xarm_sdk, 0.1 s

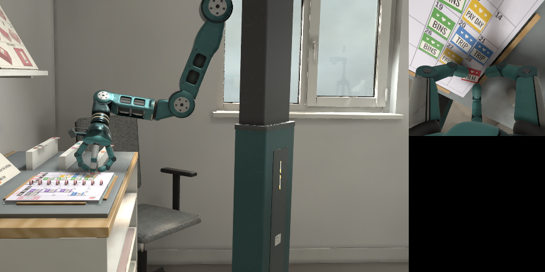R 345 315 885, 5 15 -99, 66 -74 -8, 34, tips 0 -25 137, 22 13 136, -22 13 136. Base. Camera -799 1478 1205, 52 -84 -12, -85 -53 2
arm.set_servo_cartesian([344.5, 314.7, 885.1, -175.6, -7.8, 41.2])
arm.set_gripper_position(197)
arm.move_thumb(0.0, -25.5, 136.6)
arm.move_index(21.8, 12.6, 136.4)
arm.move_middle(-22.3, 12.9, 136.2)
base.move(0.0, 0.0, 0.0)

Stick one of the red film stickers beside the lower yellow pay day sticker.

arm.set_servo_cartesian([344.5, 314.7, 887.0, -175.5, -7.3, 39.7])
arm.set_gripper_position(206)
arm.move_thumb(0.0, -25.6, 136.7)
arm.move_index(22.8, 13.6, 136.4)
arm.move_middle(-23.3, 12.9, 136.2)
